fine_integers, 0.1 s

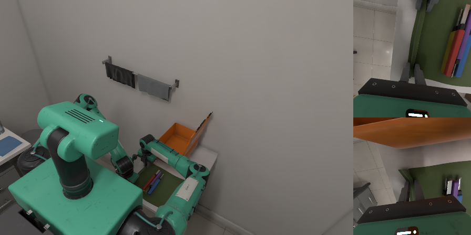R 557 115 13, 0 1 -100, 2 -100 -1, 14. L 405 116 15, 20 0 -98, 0 -100 0, 14. Base. Camera -138 -368 1063, 72 33 -61, 49 -87 10
55714,11459,1317,-31362,-304,4,1397,40535,11567,1483,-31218,31,-3217,1393,0,0,0

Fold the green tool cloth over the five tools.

55787,11130,1013,-31376,-162,15,999,40542,11357,1300,-31232,31,-3213,993,5,-14,2
